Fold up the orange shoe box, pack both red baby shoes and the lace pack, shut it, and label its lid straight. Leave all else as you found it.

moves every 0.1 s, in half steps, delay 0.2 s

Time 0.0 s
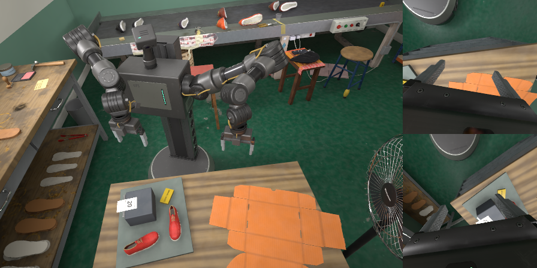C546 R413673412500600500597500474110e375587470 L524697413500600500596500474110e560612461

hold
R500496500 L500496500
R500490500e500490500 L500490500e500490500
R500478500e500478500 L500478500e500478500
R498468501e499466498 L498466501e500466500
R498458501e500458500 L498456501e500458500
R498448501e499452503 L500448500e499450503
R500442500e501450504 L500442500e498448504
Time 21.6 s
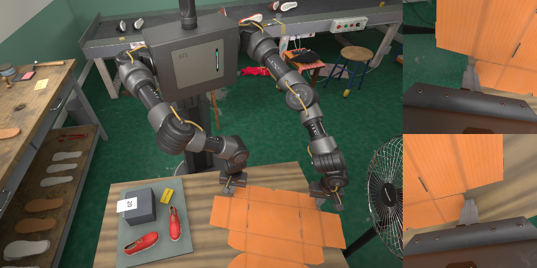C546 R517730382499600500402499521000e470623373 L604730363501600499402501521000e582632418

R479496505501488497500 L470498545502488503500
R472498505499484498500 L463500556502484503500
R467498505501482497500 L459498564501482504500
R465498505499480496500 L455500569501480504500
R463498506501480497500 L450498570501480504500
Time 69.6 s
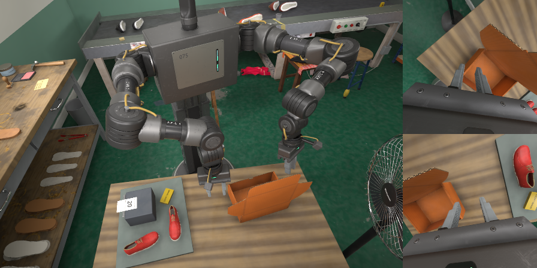C546 R496693359507599486400507496052e441600361 L572689381508597477434488426026e609602433

R376504466531486489500e354510509 L515458504517418515500e481446493
R377504467529486490500e376508516 L514462500516420513500e477452491
R382510468529486490500e400510519 L514464500515422512500e485466496
R403538474524490493500 L510470501512436511500e488474496
R426568480518492495500 L507480500510452508500e489476498
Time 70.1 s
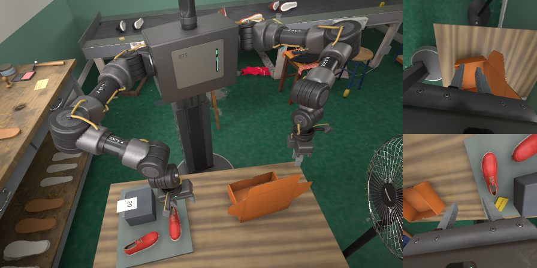C546 R463694351517597515402519488058e400601361 L576677382503600495504495400026e606586433

R460578491 L504490499505474504500
R485566496
R500538500500500500500
hold
hold
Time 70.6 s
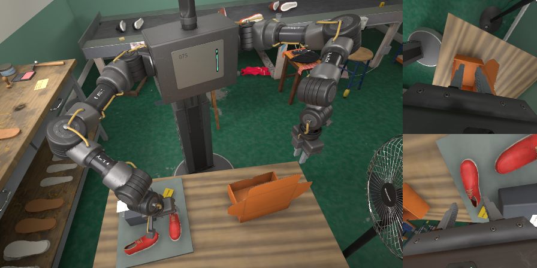C546 R453708348518595524403522487058e396609362 L577674382500600500527500404026e605583432

hold
hold
hold
hold
R499500503 L499498503
L499496506
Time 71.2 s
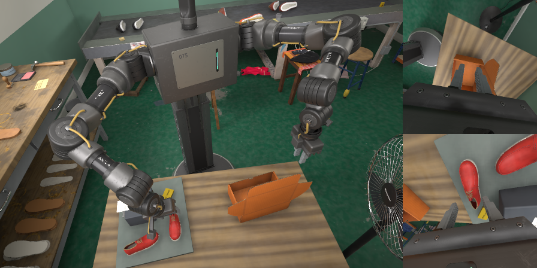C546 R453709348518595524403522487058e397611362 L577674382500600500526500403026e605583432

hold
hold
hold
R503512498
R505526497500498500500
R503542498
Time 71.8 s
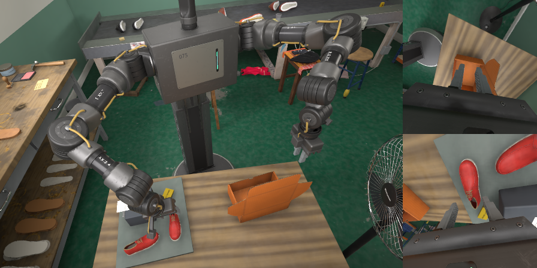C546 R453709348519595524403522487058e397611362 L577674383500600500526500403026e605583433

R502548499
R500552500
R500548500
R500538500
R500528500
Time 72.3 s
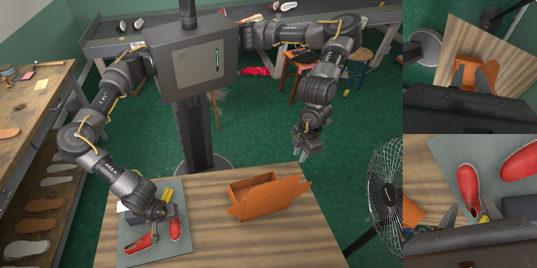C546 R454720348518595525404522486058e401618362 L577674383500600500526500403026e605583433

hold
R500506500
hold
R500500500500500500496
hold
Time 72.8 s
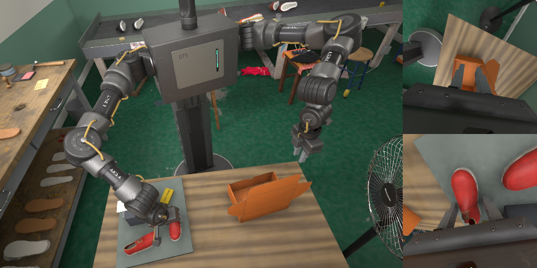C546 R454724348518595524403522486058e402621362 L577674383500600500526500403026e605583433

R500500500500500500496
hold
R500500500500500500496
hold
R500500500500500500496
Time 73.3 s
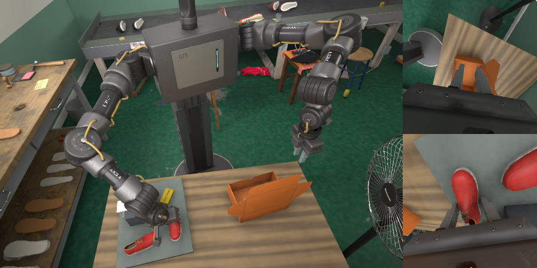C546 R454724347518595524404522486048e402621362 L577674383500600500526500403026e605583433

hold
R498500501500500500496
hold
hold
hold
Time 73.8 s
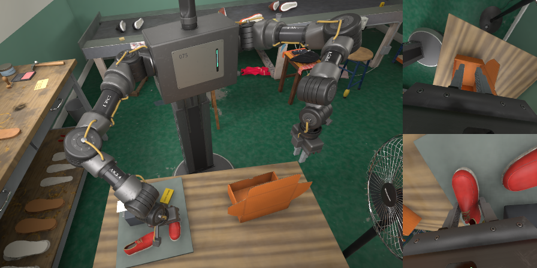C546 R454724347518595524404522486044e402621362 L577674383500600500526500403026e605583433

R500468500
R500432500
R502390499e474428498
R508374504500504500500e474420501
R541382514500516500500e487432499
R574410525501532502500e509462496
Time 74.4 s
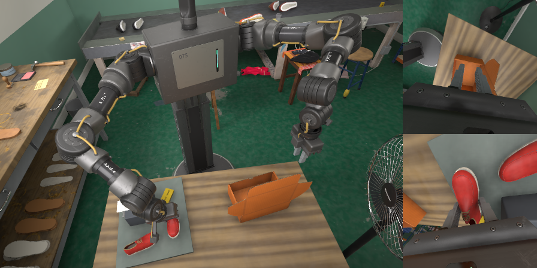C546 R454713347518595524404522486044e398614362 L577674383500600500526500403026e605583433

R610452534503548501500e534492489
R631482537502558499500
R638506540502562499500
R639508539500562500500
R637506535500562500500
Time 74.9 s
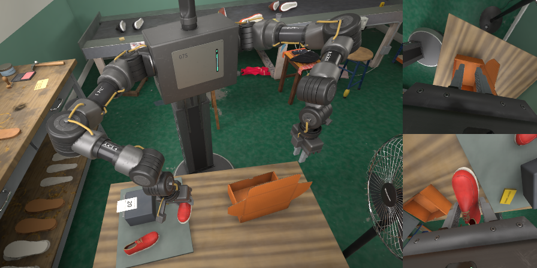C546 R473695353524595518403522514044e402606361 L577674383500600500526500403026e605583433

R639506534499562498500e610522496
R641508530499564498500e625522503
R639510527499562498500e633518512
R637514521500562500500
R640516514500562500500
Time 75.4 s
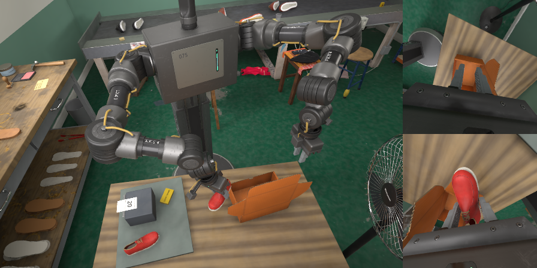C546 R510697362530595502427522565044e434613359 L577674383500600500526500403026e605583433

R635520508498562501500
R631522506497560499500
R609518504497550499500
R576512502497534499500
R538506499500518500500
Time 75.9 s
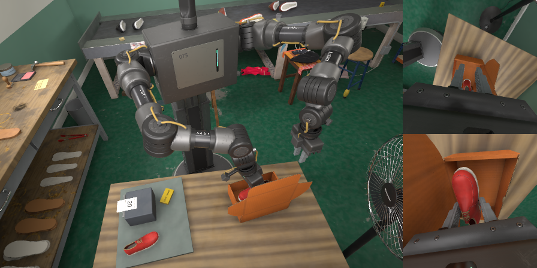C546 R540701365528595488464521591044e463618368 L577674383500600500526500403026e605583433

hold
hold
L497500499
hold
R500510500
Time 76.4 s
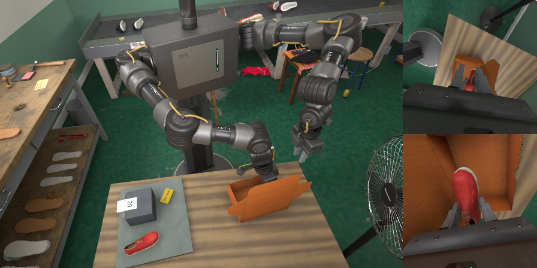C546 R551703366525595484479521595044e475620375 L577674383500600500526500403026e605583433

R500530500
R500552500
R500568500
R500576500
R498580501e506548520
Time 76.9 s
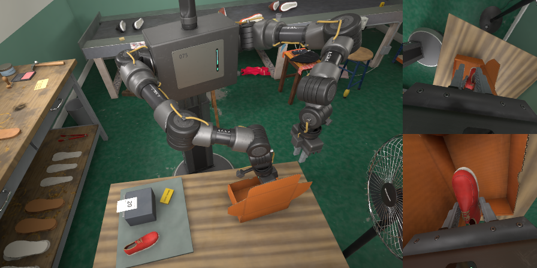C546 R551710365525595484479521595044e476626377 L577674383500600500526500403026e605583433

R498568501e508538519
R498548501e507526514
R498528501497500499510
R500512500499500498508
hold
